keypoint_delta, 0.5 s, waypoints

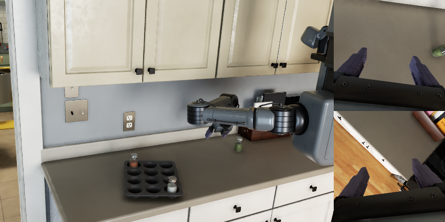R 978 453 1754, -44 85 29, 16 -25 96, 94. L 316 731 1852, -23 79 58, 93 0 36, 94. Base. Camera 887, 2 31 95, 100 -6 0

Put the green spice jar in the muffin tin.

R500500500 L650532602537499486525500531 B500500500
